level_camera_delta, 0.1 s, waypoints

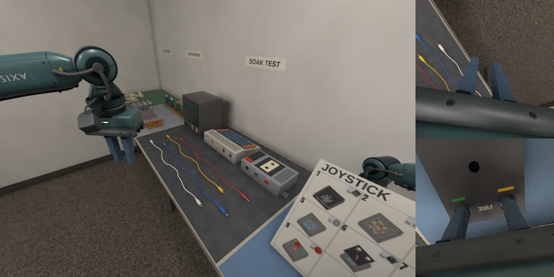R 484 513 350, 0 100 -1, 57 -1 -82, 48. L -203 247 322, -1 100 0, -100 -1 9, 21. Base. Camera 545, 0 51 86, 100 0 0

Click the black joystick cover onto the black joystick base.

R500475501501499500494 L500500500 B500500500
